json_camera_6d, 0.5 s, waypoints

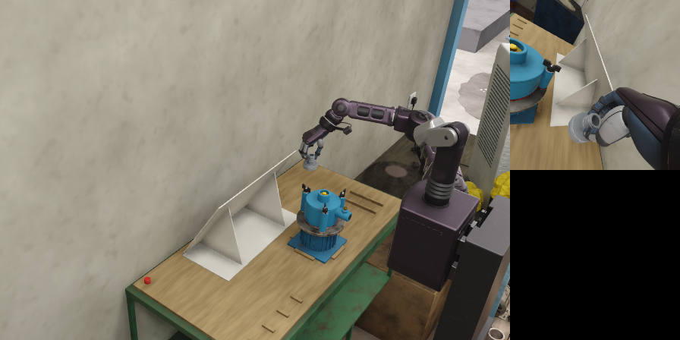R 194 -44 1919, -5 84 55, -96 12 -27, 16, tips 13 25 104, 20 55 105, 4 53 105, -8 36 47, -18 35 43. Base. Camera 1238, 5 -84 -54
{"arm": {"position": [0.194, -0.044, 1.919], "rotation": [0.289, 0.533, -0.795, -0.956, 0.121, -0.267], "gripper": 0.016, "thumb": [0.013, 0.025, 0.104], "index": [0.020, 0.055, 0.105], "middle": [0.004, 0.053, 0.105], "ring": [-0.008, 0.036, 0.047], "little": [-0.018, 0.035, 0.043]}, "base": [0.000, 0.000, 0.000]}

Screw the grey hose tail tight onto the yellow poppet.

{"arm": {"position": [0.210, -0.008, 1.790], "rotation": [0.757, 0.385, -0.528, -0.651, 0.388, -0.652], "gripper": 0.001, "thumb": [0.014, 0.039, 0.100], "index": [0.019, 0.048, 0.103], "middle": [0.004, 0.047, 0.103], "ring": [-0.008, 0.036, 0.047], "little": [-0.018, 0.035, 0.043]}, "base": [0.000, 0.000, 0.000]}
